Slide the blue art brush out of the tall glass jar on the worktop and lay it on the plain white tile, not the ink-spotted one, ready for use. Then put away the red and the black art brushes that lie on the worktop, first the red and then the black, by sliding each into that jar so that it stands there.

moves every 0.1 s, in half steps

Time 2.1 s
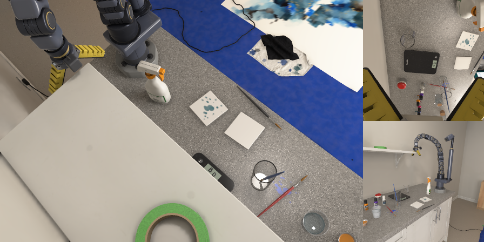C567 R425646343501600500571499570088e425595390

R500500500500500500490
R506496517494500501500
R513492540482500502500
R513492540482502502500
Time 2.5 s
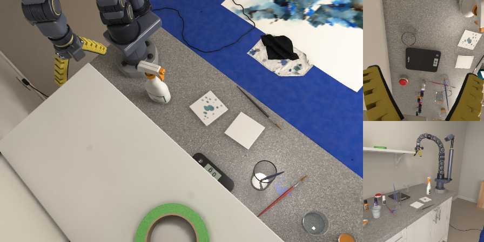C567 R427645348499600492571506570079e426593397

R506494519e489496535
R503498504498500500500e473500506
Re473502499
R500500500498500500489e477502499
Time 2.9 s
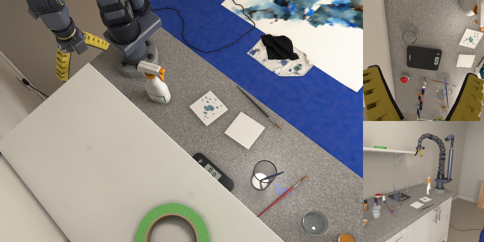C567 R427644349499600490571507570078e423593401

R517508515487500495500e485502534
R546516535471498490500e496504580
R565526546465496487488e498512597
R585542527465494481500e496520566
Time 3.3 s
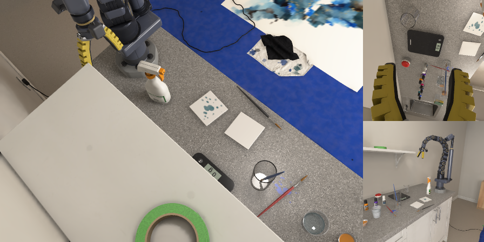C567 R438649356507595469571517569059e421594415

R601554503470490474487
R607558484476488472500
R604560470482490473488
R602562458488490474500
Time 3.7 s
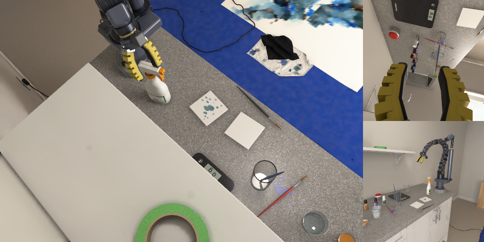C567 R462662351528585456569514571039e424600414

R600560450492488473487
R597562447495488475500
R597562445497490476500
R594564441498490482500
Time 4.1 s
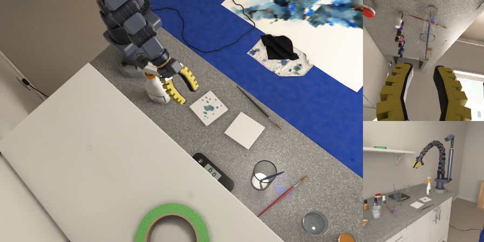C567 R483675340547577456564505576028e432607394

R591564438499492486500
R590564434499494488500
R592562432500496490500
R590564432
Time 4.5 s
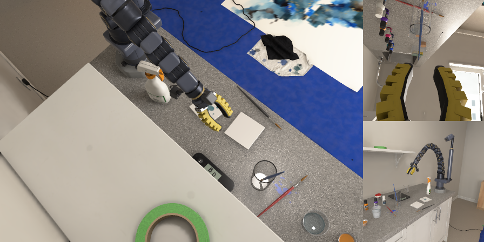C567 R503688326555573458561499579028e446619374

R588562431
R586564431
R582564434
R571558440
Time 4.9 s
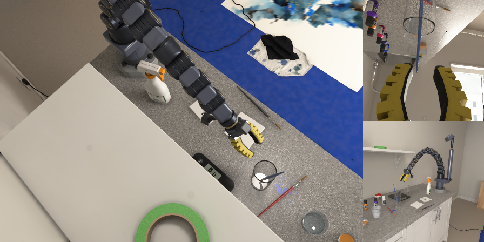C567 R522702312555573458561499579028e464635361

R559550449
R545540460498500500500
R529532473
R513516485
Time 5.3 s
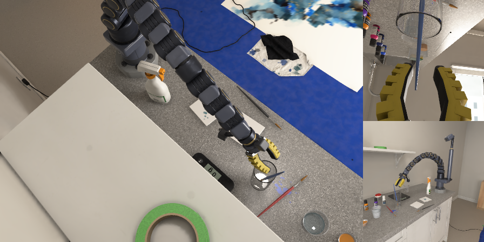C567 R530709305555572458561500579028e475647357

R503506493
hold
hold
R501504494
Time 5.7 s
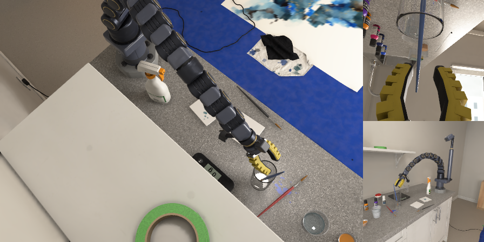C567 R530710304555572458561500579028e475648357

R503510487
R511518485
R515520483
R515518483500500500500
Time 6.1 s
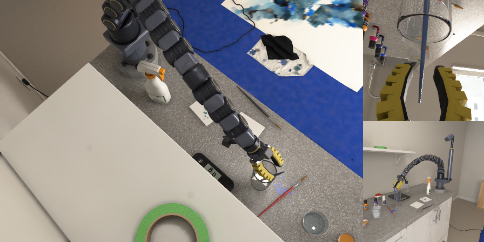C567 R533713300555572458561500579028e479653356

R513516485
R512514489
R511510494
hold
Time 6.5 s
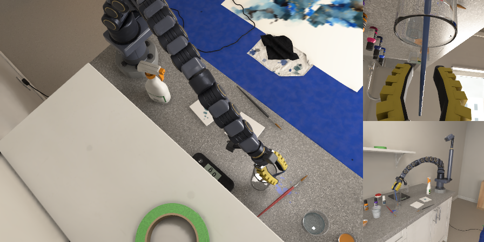C567 R535716298555573458561500579028e483658355

R502500498500500500500
R500500498500500500472
hold
hold
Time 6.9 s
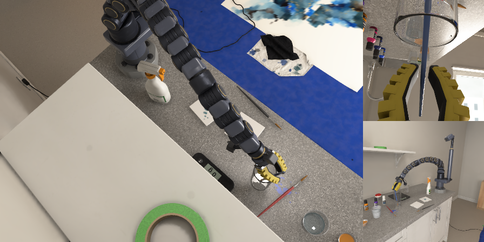C567 R535716298555573458561500579004e483659355

hold
hold
hold
hold
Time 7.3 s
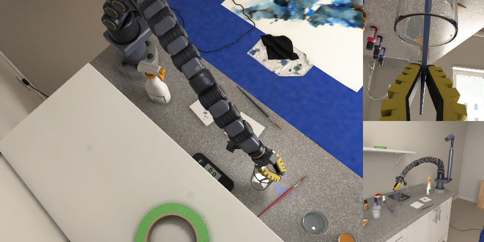C567 R535715298555572458561500579001e483658355

hold
R496490503500500498500
R495476505497500496500
R493458506494500493500
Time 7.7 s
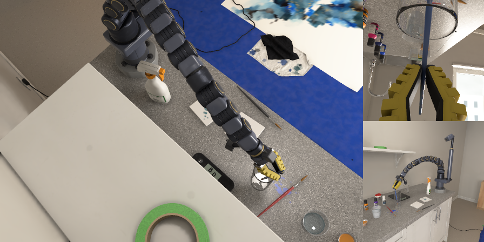C567 R535712299556571457561500579000e481656355

R489448508494500491500
R488440511492500491500
R488430511490500490500
R486430513490498490500
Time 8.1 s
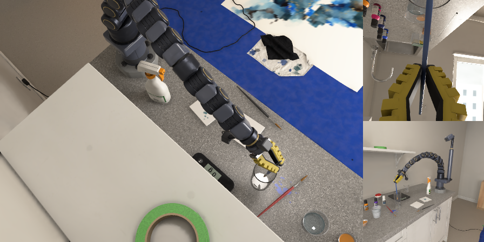C567 R532698301561563452561500579000e474646357

R484424512489500488500
R484420513489500488500
R486420511489500488500
R499434494492500489500
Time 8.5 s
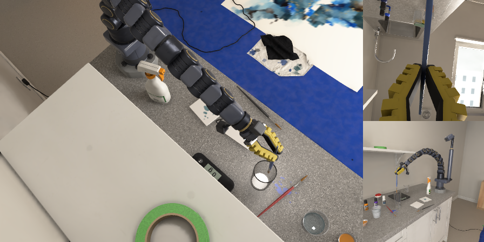C567 R529681303566553447561502579000e465635360

R513458475497504495500
R527480464500508500500
R537500460502510502500
R540510459504514501500
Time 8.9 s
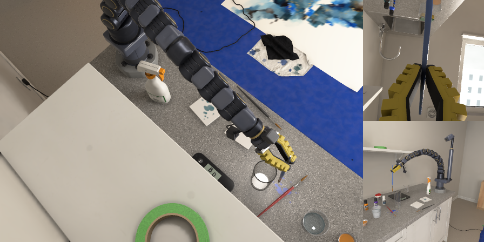C567 R535678295563554444566501575000e472636359

R543522462504516501500
R546536468505516503500
R549546471503518504500
R550564483504520501500e573590507
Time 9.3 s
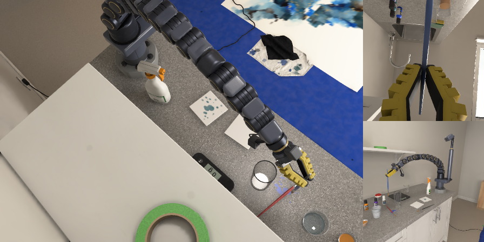C567 R545686288554557438576500566000e487648357

R546578494504522501500e568596514
R538586506503522504500e559588518
R532586516502518502500e550584524
R522576516502514502500
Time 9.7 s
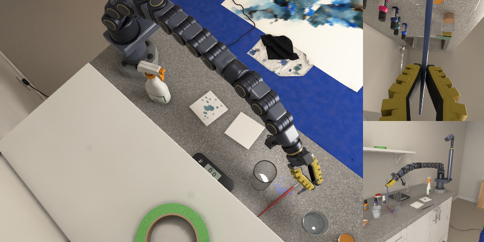C567 R553705290543559432584500554000e500668361

R511566514502510502500
R506550509
R501538506500502500500
R500520502
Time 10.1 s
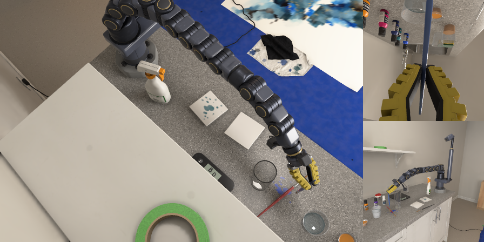C567 R554715291540560431586500550000e504678364

hold
hold
hold
R498506502
R496512503
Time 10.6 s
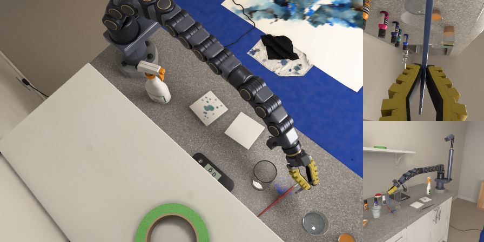C567 R554716292541560431586500551000e504679364

R491512506
R486508509
R487502515
R485502515
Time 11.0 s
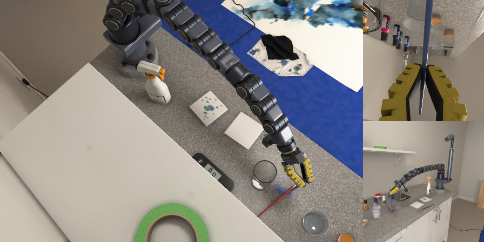C567 R551718294541560431586500551000e503676366

R487500517
R488500519
R488500521
R490500522
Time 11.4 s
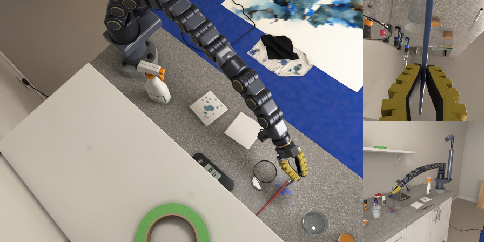C567 R549718299541560431586500551000e501673370

R493500526
R498498529
R500498531
R501500533
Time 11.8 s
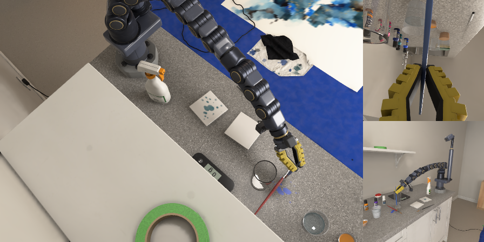C567 R548717305541560431586500551000e500672376

R503500532
R502500530
R499498527
R499498523
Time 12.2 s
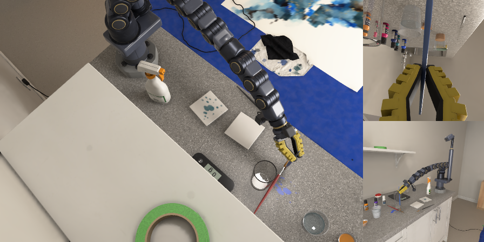C567 R548717312541560431586500551000e500672383

R500500518e499496515
R501500514e498494511
Re499498504
hold
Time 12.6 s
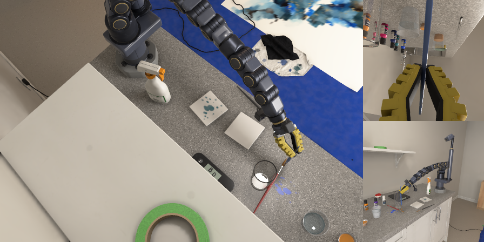C567 R548717314541560431586500550000e500671385

hold
R500492500
R500484500
R501476506499496506500e493470495
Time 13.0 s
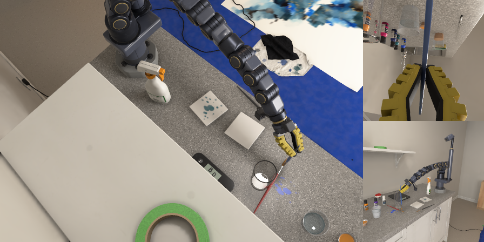C567 R548715314540560431586501551000e500671385

R501472512501488512500e485454489
R497472523501476524500e477438478
R494478530499464535500e471426467
R495482536498456541500e472426463
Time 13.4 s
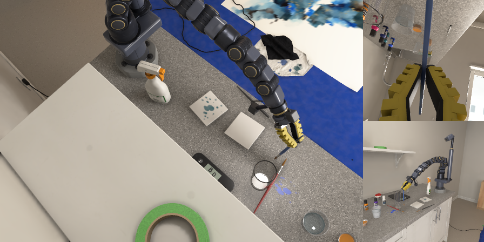C567 R548710320541568440572517568000e495658381

R491490537497452546500
R485500538493450546500
R484508540493448542500
R483514544493448542500
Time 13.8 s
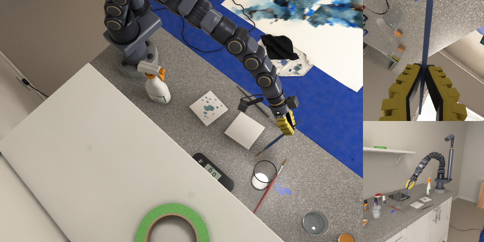C567 R545710328537579451532539587000e492646376

R481522545491450543500
R479528547488450541500
R479532547488448541500
R477536546486448542500
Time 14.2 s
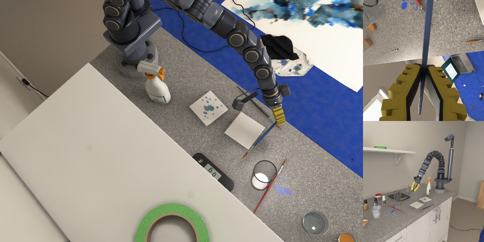C567 R541716339529586457482549585000e492644378

R475538546486448540500
R473546547486448540500
R473548545484450540500
R470552543484450540500
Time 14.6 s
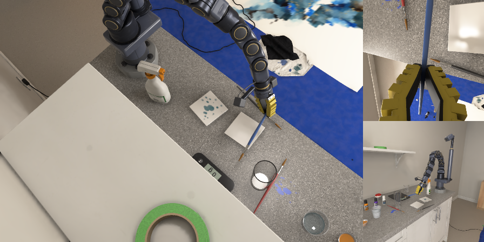C567 R535726349519588456437545564000e496645383

R472552541484450540500
R469556539484452542500
R471558539484452542500
R471558535484452540500
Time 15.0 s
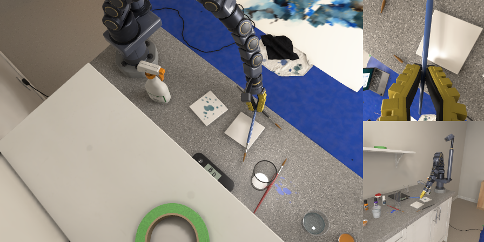C567 R529738357508586450408526529000e502652392

R470560533484454540500
R472562530487462537500
R475560528490468531500e523554532
R480552521493480518500e515548523
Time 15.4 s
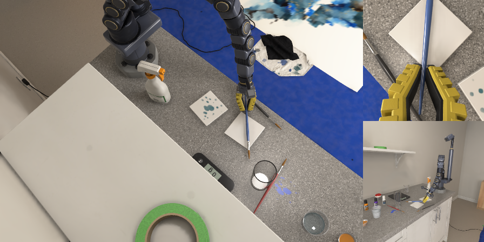C567 R522751363501583444400502501000e508663401

R486540513496490509500e512538516
R491524506
hold
R500500500
hold
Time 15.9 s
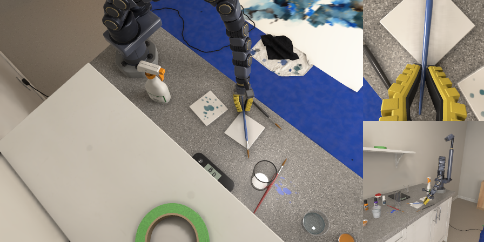C567 R521756365501582443400500499000e509668403

hold
R499504496
R496508491502500500500
R496510491
R499510496502500500500
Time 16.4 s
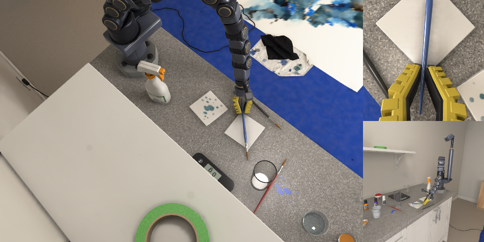C567 R520757363501583444400500499000e509669401

R502510498
R502512500500500500514
hold
R500510500
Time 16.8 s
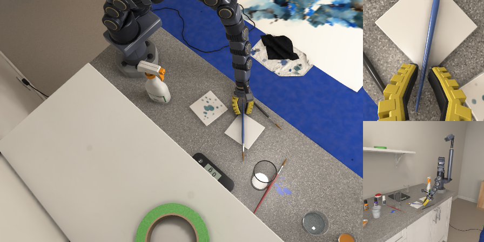C567 R521758363500583444400499499021e510671401

hold
hold
hold
hold
hold
